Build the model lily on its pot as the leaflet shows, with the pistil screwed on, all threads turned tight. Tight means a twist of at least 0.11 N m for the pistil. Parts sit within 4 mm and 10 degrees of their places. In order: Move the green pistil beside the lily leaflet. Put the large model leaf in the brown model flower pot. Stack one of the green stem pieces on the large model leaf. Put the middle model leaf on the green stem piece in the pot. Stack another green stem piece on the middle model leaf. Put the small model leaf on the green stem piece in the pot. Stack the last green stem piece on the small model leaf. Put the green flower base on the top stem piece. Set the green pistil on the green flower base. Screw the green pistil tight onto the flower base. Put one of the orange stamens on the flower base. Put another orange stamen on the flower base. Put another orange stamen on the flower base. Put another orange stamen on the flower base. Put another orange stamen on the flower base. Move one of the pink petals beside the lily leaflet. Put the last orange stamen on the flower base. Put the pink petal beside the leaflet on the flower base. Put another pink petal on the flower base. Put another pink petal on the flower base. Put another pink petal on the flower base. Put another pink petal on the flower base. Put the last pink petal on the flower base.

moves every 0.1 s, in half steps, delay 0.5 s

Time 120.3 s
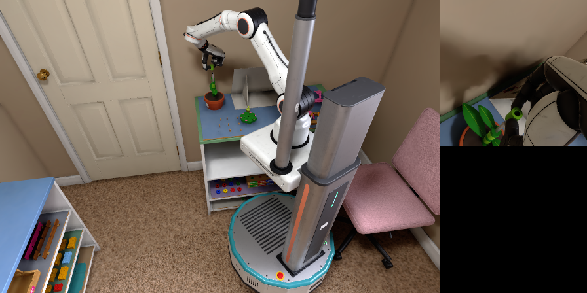C542 R480689632492599512581499559005t525547654i526583657m509564589r486561579l469560572e527591528

R500514500
R500516500500500497500
R503510500
R507512501
R513520501
R508530500
R501540499
R499544499
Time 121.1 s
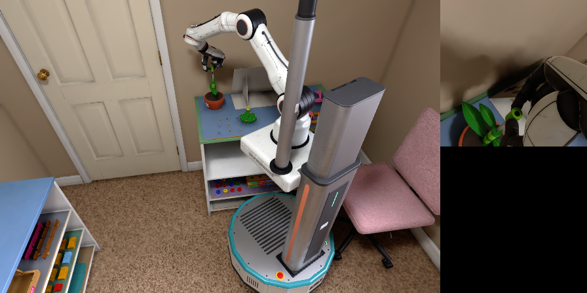C542 R480692632494599512580497560005t525547654i526583657m509564589r486561579l469560572e526593529

R501544499
R501538499
R501528499
R503520497
R503514500
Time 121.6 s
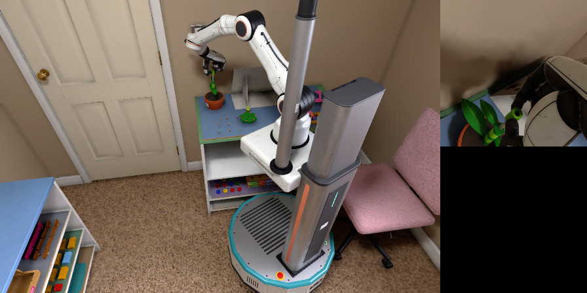C542 R481701632495599512580497560005t525547654i526583657m509564589r486561579l469560572e524595531

R503506500
Rt500504499
hold
hold
R501500499t500502500i500497499
